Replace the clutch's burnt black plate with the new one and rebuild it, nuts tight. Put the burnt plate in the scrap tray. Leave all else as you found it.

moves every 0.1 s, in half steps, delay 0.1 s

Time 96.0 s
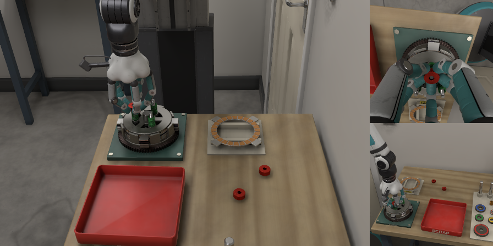C537 R459654479500600500572500569020t500483646i517494647m511515646r489515646l483495646e466502528

Rt500499500i501500500m500501500r500501500l499500500
R498498504500498500500r500501500
R497498503500516500500t500500499i500500499m500500499r500501499l500500499
R499498501499556499500t500499499i500500499m501500499r500501499l500500499
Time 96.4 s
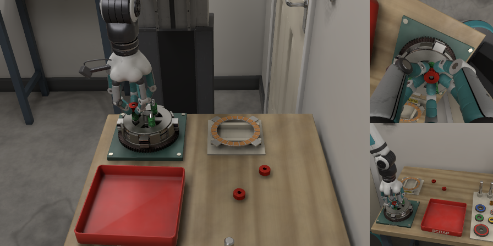C537 R459654479500600500557500582024t500480647i519494647m512516647r488516647l481494647e467502528

R500498503499590499500t500497499i503499499m503503499r498503499l497499499
R500498503500604500500t500497500i503499500m503503500
R499498501500604500500i503499500m501502500r498501500l497499500
R499498501500604500500
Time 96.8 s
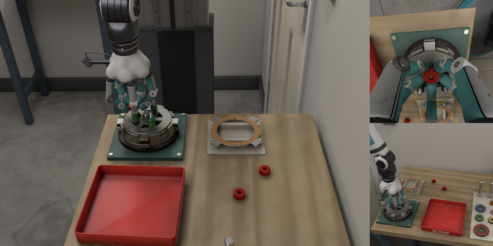C537 R459654479500600500592500539029t500478646i521493646m514518646r487518646l479494646e467502528

R499498501500604500500
R499498501500604500500r500500501
R499498501501604499500
R499500501501604499500
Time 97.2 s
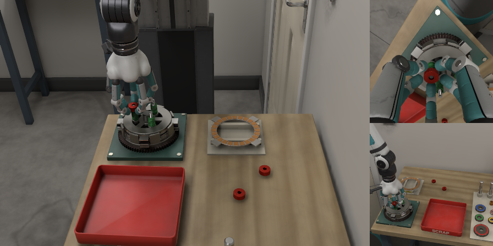C537 R459654479500600500588500452030t500477646i522492647m514519646r486518646l478493646e466502528

R499500501500604500500m500500501
R499498501499604501500
R500498503500604500500
R500498503499604499500
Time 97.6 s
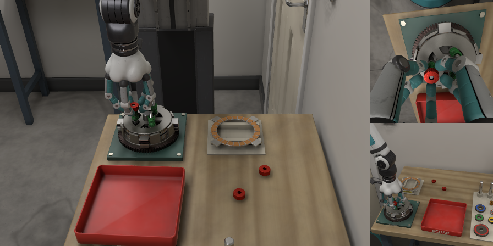C537 R459654479500600500527500404031t500477646i522492647m514519647r486519647l478493646e467502528

R499498501499604499500
R499498501500604500500
R499498501500604500500
R500498503500604500500
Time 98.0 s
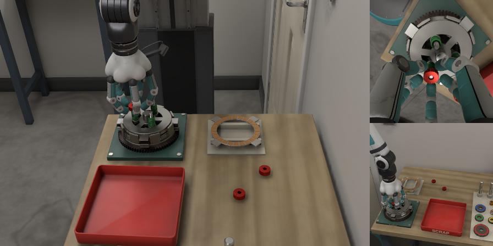C537 R459654479500600500459500409030t500477646i523492647m514519647r486519647l478493646e466502528

R498498504500604500500
R497500503500604500500
R499500501499604499500
R499498501499604499500
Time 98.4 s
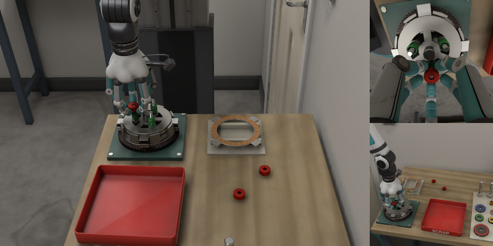C537 R459654479500600500406500465030t500477646i523492647m514519647r486519647l478493646e467502528

R500498503500604500500
R500498503500604500500
R499498501500604500500
R499498501500604500500
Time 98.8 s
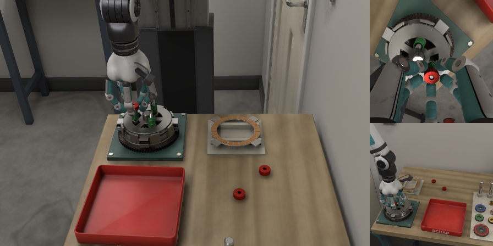C537 R459654479500600500410500543030t500477646i523492647m514519647r486519647l478493646e467502528

R499498501500604500500
R500498503500596500500t500501500i499501500m498498500r502498500l501500500
R500498503500558500500t500505500i495502500m497496500r504496500l504501500
R499500501499520499500m496495500r504496500
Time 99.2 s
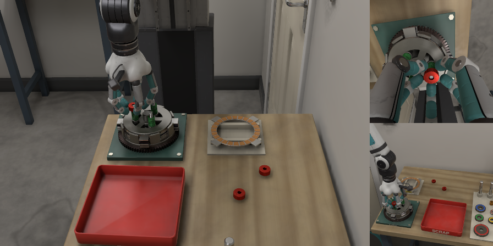C537 R459654479500600500470500595029t500478646i522493647m513518647r487518647l478493646e467502528

Rt500505500i495501500m496495500r503495500l504501500
R497498503500498500500t500499500i495502500m499499499r500499499l504501500
Rt500501500i499500500m498497499r502497499l501500500
Rt500507496i491503495m493491494r507491494l508503495
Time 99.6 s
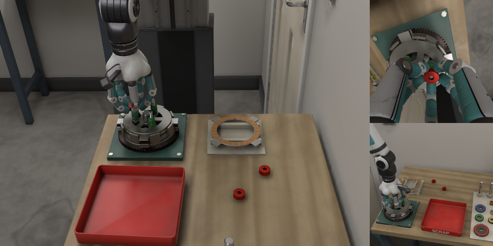C537 R459654479500600500473500596024t500480647i518494648m511516648r488516648l481494647e466502528

Rt500514493i484506489m489484489r512484489l516506490
Rt500517490i478508485m485480485r516480484l522508486
R500498503500492500500i479507486m486481486r515480485l521507487
R500498503500456500500i480507487
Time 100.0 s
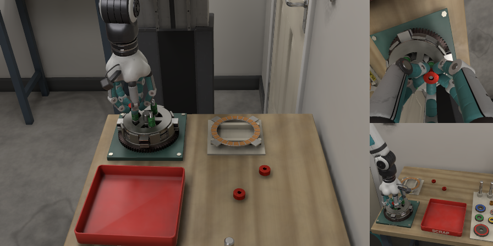C537 R459654479500600500470500596020t500482646i517495646m510514647r489515647l483494646e466502528

R500496503500418500500
R500496503500400500500l520508487
R500498503500396500500
R500498503499396499500
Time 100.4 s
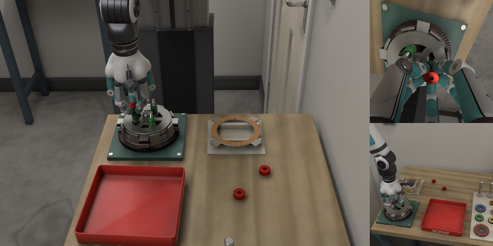C537 R459654479500600500416500554020t500482646i517495646m510514647r489515647l483494646e466502528

R500496503499396499500
R500498503500396500500
R500498503500396500500
R500498503500396500500
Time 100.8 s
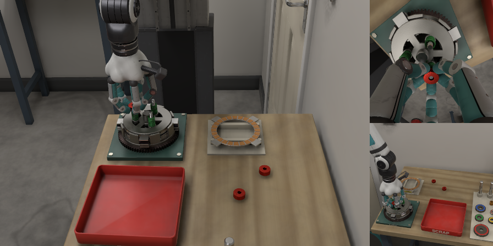C537 R459654479500600500402500478020t500482646i517495646m510514647r489515647l483494646e466502528

R500498503500396500500
R500498503500396500500
R499498501500396500500
R497498503500396500500
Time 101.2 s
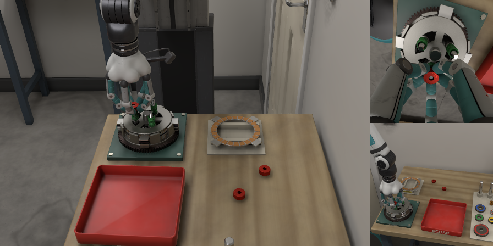C537 R459654479500600500447500415020t500482646i517495646m510514647r489515647l483494646e467502528

R497498503500396500500i479506487l520509487
R499498501500396500500
R499498501500396500500
R499498501500398500500
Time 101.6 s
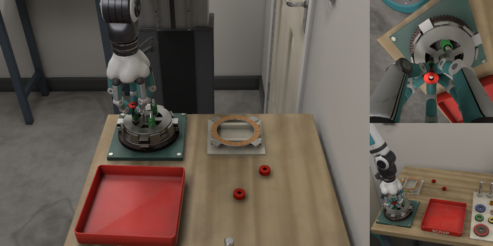C537 R459654479500600500524500403020t500482646i517494646m510514647r489515647l483494646e467502528

R499498501500398500500
R499498501500396500500
R499498501500396500500
R499498501500396500500
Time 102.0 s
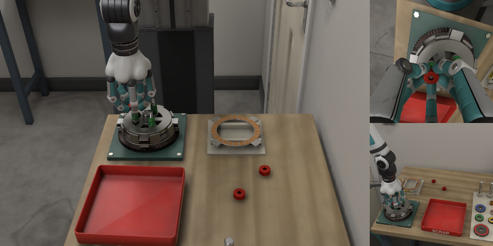C537 R459654479500600500580500440020t500482646i517494646m510514647r489515647l483494646e467502528

R499498501500396500500
R499498501500396500500
R499498501500396500500
R499498501500396500500
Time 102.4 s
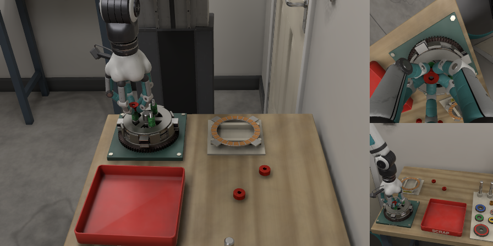C537 R459654479500600500597500525020t500482646i517494646m510514647r489515647l483494646e466502528

R499498501499396499500
R499498501499398499500t500514492i481505488m488483488r513482487l518508488
R499498501499428501500t500507497i491503495m494492495r506492495l509504495
R500498503499468501500t500499500i500500501m499500500r500499500l501500500
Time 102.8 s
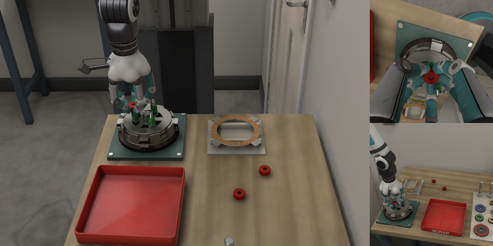C537 R459654479500600500559500581020t500482646i517494646m511514647r489515647l482494646e466502528

Ri501500500m500501500r500501500l499500500
R499498501r500501500l499500500
R499498501500532500500t500500499i500500499m500500499r500501499
R500498503500574500500t500498499i501499499m501501499r499501499l499500499
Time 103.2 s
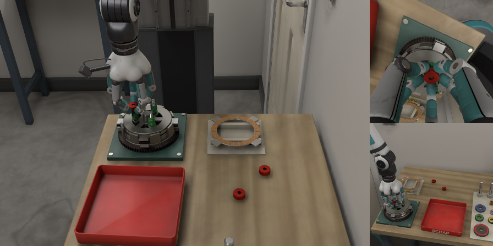C537 R459654479500600500558500581024t500480646i519494647m512516647r488517647l481494646e466502528

R500498503500598500500t500497499i503499499m501502499r498502499l497499499
R500498503500604500500t500497500
R499498501500604500500t500499500l498499500
R499498501499604499500t500499501i501500501m501502501l500500501
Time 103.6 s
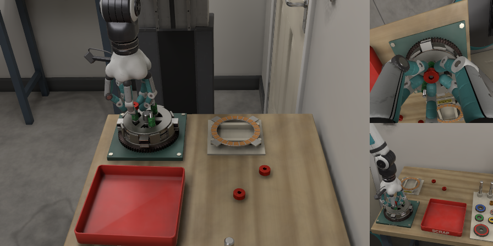C537 R459654479500600500599500512029t500477646i521493646m513518646r487519646l478493645e467502528

R499500501499604499500i501500501m501501500l500500501
R498500504501604499500l500500501
R500498503501604499500
R499498501500604500500
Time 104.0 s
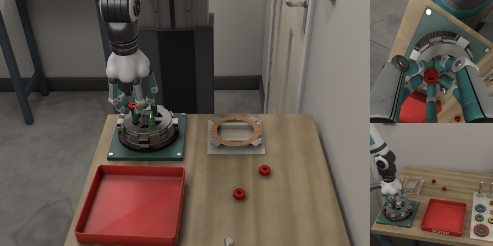C537 R459654479500600500584500445031t500477646i522493647m514519646r487519646l478493646e466502528

R499498501500604500500
R499498501500604500500
R499498501500604500500
R500498503500604500500
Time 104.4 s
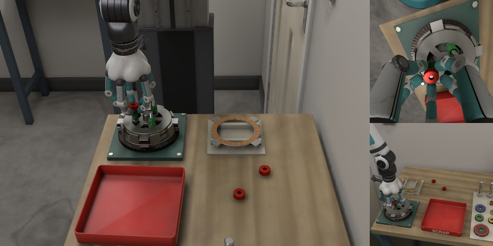C537 R459654479500600500510500400031t500477646i522493647m514519646r487519646l478493647e467502528

R500498503500604500500
R499498501500604500500
R499500501499604499500
R499500501499604499500
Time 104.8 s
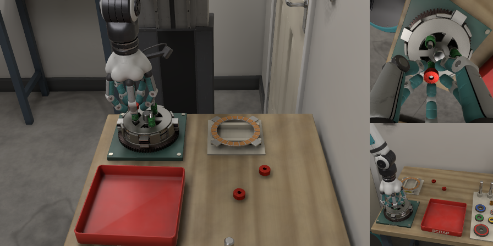C537 R459654479500600500436500423031t500477646i522493647m514519646r487519646l478493647e467502528

R497498503500604500500
R497498503500604500500
R500498503500604500500
R500498503500604500500
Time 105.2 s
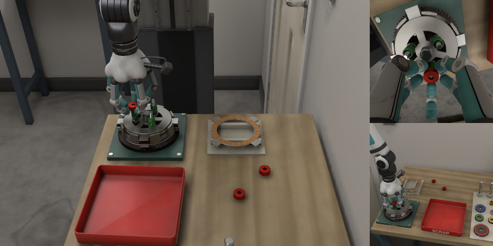C537 R459654479500600500402500483031t500477646i522493647m514519646r487519646l478493647e466502528

R499498501500602500500
R499498501499604499500
R500498503499604499500
R500498503500604500500
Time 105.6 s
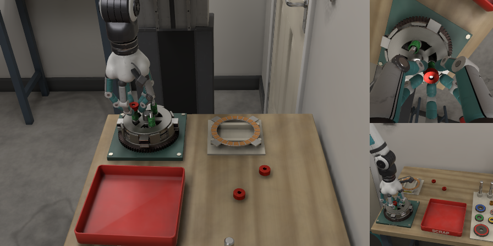C537 R459654479500600500419501558031t500477646i522493647m514519646r487519646l478493647e466502528

R499500501500604500500
R499500501500584500500t500503500i497501500m498498500r501498500l503501500
R499498501500542500500t500505500i495502500m497497500r502496500l505501500
Rm497497500
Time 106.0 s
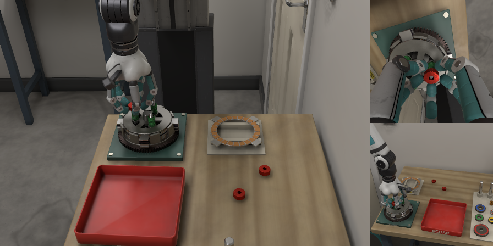C537 R459654479500600500473500596027t500479646i520493647m513518646r487518646l480494647e466502528

Rt500505500i495502500m497496500r503496500l505502500
R500498503500498500500t500500499i499500500m499498500r501500500l501500500
Rt500505497i492502496m496493496r505493496l508503496
Rt500511494i483505490m491487491r510486491l516505490
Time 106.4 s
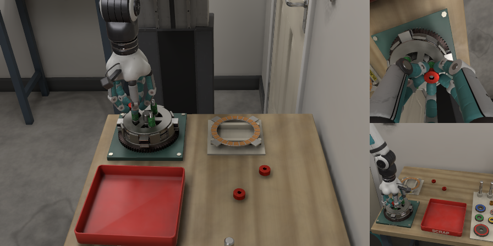C537 R459654479500600500473500596023t500481646i518494647m511516647r489516647l482494647e467502528

Rt500512494i483505489m490486490r510486490l517506489
Ri484505491m491488492r509488492l515505491
R499498501500480500500i484505491m491488492l515505491
R499498501500438500500m491487491r509487491
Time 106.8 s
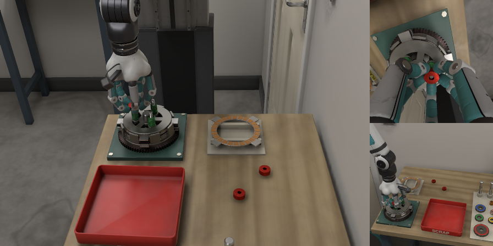C537 R459654479500600500471500596021t500482646i517495646m511515646r489515646l483494646e467502528

R500498503500408500500i483505490m490487491l516506490
R498498504500398500500t500513493i481506488m489485489r510485489l518506488
R497498503500396500500t500515492i479506486m488483487r512483487l521507487
R499498501500396500500
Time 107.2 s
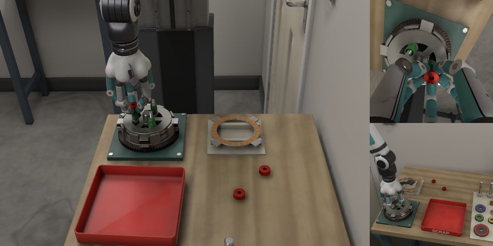C537 R459654479500600500417500556020t500482646i517495646m510515646r489515646l483494646e467502528

R499498501500396500500
R499498501500396500500t500514492i479506487
R499498501500396500500
R499498501500396500500
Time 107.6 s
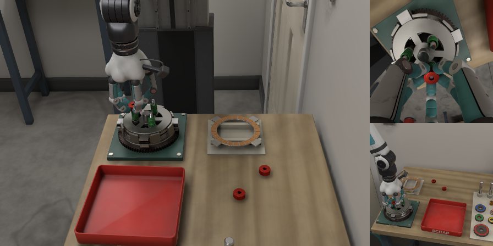C537 R459654479500600500405500470020t500482646i517495646m510515646r489515646l483494646e467502528

R499498501500396500500
R499498501499396499500
R499498501499396499500
R499498501500396500500
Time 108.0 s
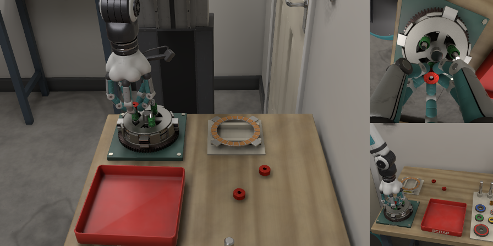C537 R459654479501600500454500411020t500482646i517495646m510515645r489515646l483494646e466502528

R499498501499396501500
R499498501499396501500
R499498501500396500500
R499498501500396500500
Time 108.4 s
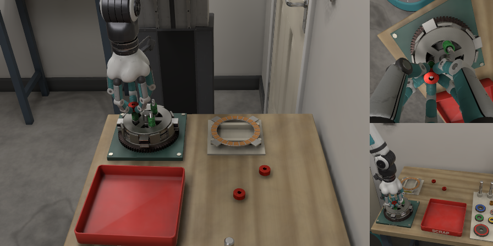C537 R459654479500600500531500405020t500482646i517495646m510515645r489515646l483494646e467502528

R499498501500396500500l521508487
R499498501500396500500
R499498501499396499500
R499498501499396499500
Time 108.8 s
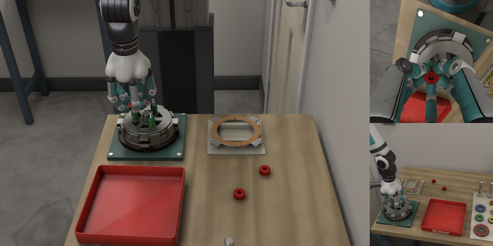C537 R459654479500600500590500456020t500482646i517495646m510515645r489515646l483494646e466502528

R499498501500396500500
R500498503500396500500
R500498503500396500500
R500498503499398501500
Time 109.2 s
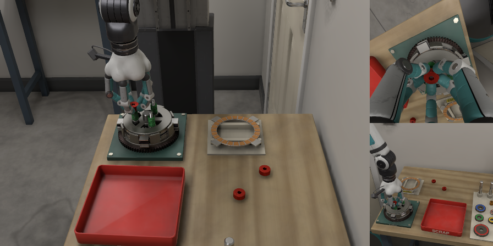C537 R459654479500600500597500523020t500482646i517495646m510515645r489515646l483494646e466502528

R500498503499398499500
R500498503500406500500t500510494i485504491m492488492r508487492l515506491
R500498503500444500500t500503499i495501498m497496498r502496498l505502498
R500498503500480500500t500499500i501500500m500501500r500501500l499500500
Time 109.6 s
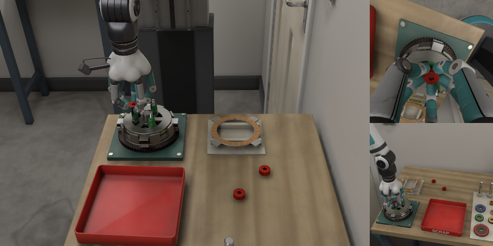C537 R459654479500600500559500581020t500482646i517494646m511515646r489515646l483494646e467502528

Rr500501500
R499498501500510500500t500499500m501500500r500501500
R499498501500548500500i500500499m501500499l499500499
R500498503500586500500t500498499i502499499m501502499r499502499l498499499
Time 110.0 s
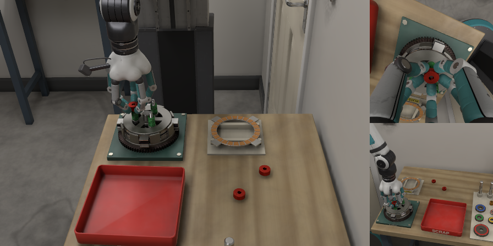C537 R459653479500600500568500573025t500480646i519494646m512516646r488517646l481494646e467502528

R500498503499602499500
R499498501499604499500l499499500
R499498501501604499500t500499500r499500500l499500500
R499500501501604499500t500499501i501500501m501500501r499500501l499500501
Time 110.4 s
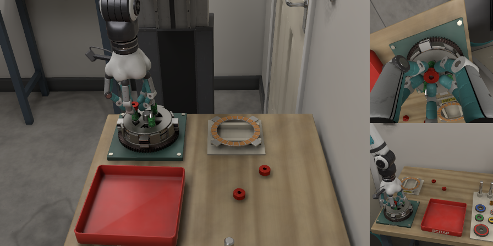C537 R459653479500600499599500514028t500478645i521493646m512518645r487518645l479493646e467502528

R499500501500604500500t500499501m501501501r499501501
R499498501500604500500t500499501i501500501l499500501
R500498503500604500500
R500498503500604500500
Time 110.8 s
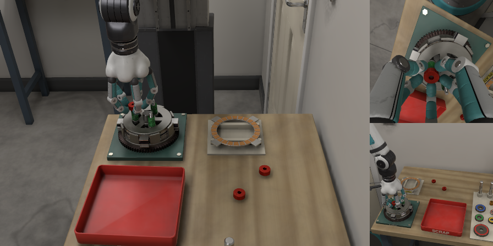C537 R459654479500600500573500431030t500477647i522493647m513519646r486519646l478493647e467502528

R499498501500604500500
R499498501500604500500
R497498503500604500500
R498498504500604500500
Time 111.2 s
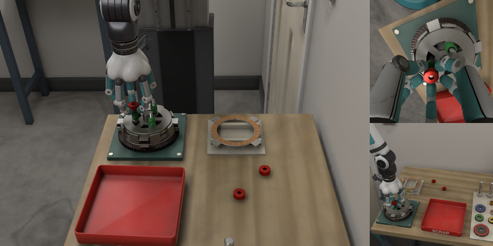C537 R459653479500600500502500400030t500477647i522493647m513519646r486519646l478493647e467502528

R500498503499604499500
R499500501499604499500
R499500501501604499500
R499498501501604499500
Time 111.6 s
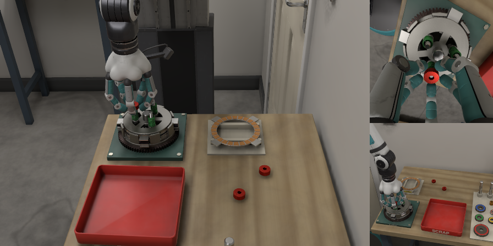C537 R459654479500600500437500422030t500477647i522493647m513519646r486519646l478493647e466502528

R499498501500604500500
R500498503499604501500
R500498503500604500500
R499498501500604500500
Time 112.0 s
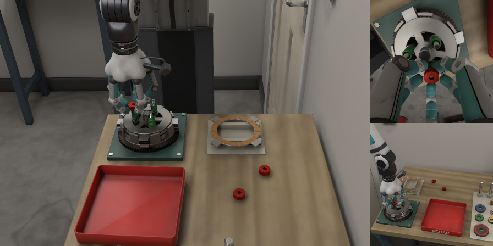C537 R459653479500600500400500500030t500477647i522493647m513519646r486519646l478493647e467502528

R499498501500604500500
R499498501500604500500
R500498503500604500500
R500500503500604500500
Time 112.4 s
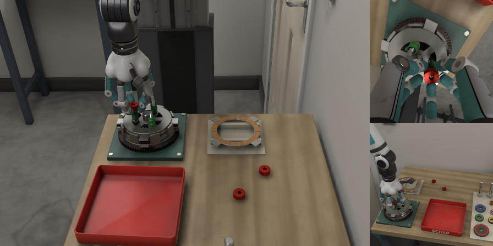C537 R459653479500600500430500572030t500477647i522493647m513519646r486519646l478493647e467502528

R499498501500600500500t500501500i499500500l501501500
R499498501500568500500t500505500i496501500m498497501r502497501l505502500
Ri495501500
Rt500505500i495501500m498496500r503496500l506502500
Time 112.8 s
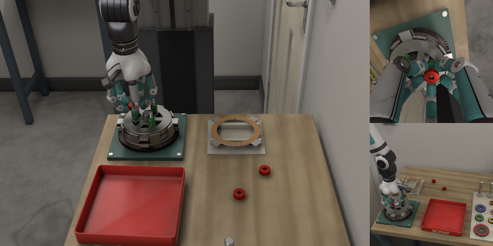C537 R459653479500600500473500596026t500480647i520494647m512517647r487517647l481494647e467502528

Rt500501500i499500500m497495500r504495500l506502500
Rm499499499r504495499l501500499
Rt500506497i491503496m495493496r505493496l508502495
Rt500513494i482506491m490487491r509488491l516505490
Rt500513493i481506490m490486491r509487490l517506490
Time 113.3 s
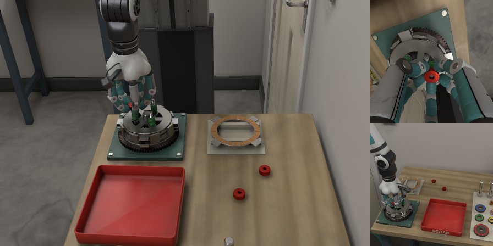C537 R459653479500600500473500596021t500482647i518494647m511515647r489515647l483494647e467502528

R497498503499496501500
R497498503497464500500t500512493i482505489m490486490r510486490l517505490
R499498501500424500500t500513493i481506488m490485489r511485489l519505489
R499498501500402500500t500514492i479506487m489483488r513484488l520506488
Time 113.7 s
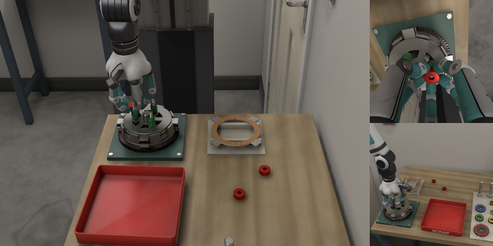C537 R459654479500600500446500584020t500482646i517495647m510515646r489514647l483494647e467502528

R499498501500396500500t500516491i478506486m489481487r514483486l522508486
R499498501500396500500i477506486
R499498501500396500500
R499498501500396500500
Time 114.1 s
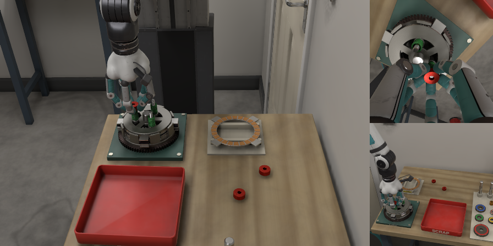C537 R459654479500600500405500531020t500482646i517495647m510515646r489514646l483494647e467502528

R499498501500396500500
R499498501500396500500
R499498501500396500500
R499498501500396500500
